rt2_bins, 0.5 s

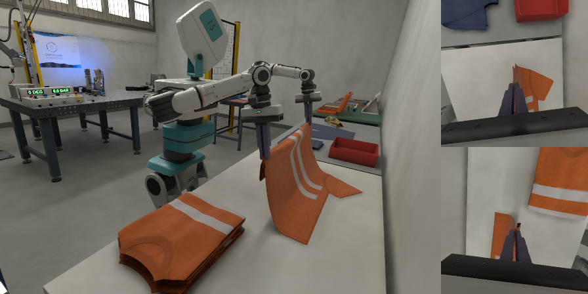R 543 -230 1067, 21 -1 -98, -98 4 -21, 6. L 565 401 1067, 20 0 -98, 98 -4 20, 4. Base. Camera 772 -935 1349, -47 82 -34, 86 51 5

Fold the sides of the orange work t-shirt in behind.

0 129 128 130 128 128 128 245 130 128 131 128 128 128 255 128 128 128
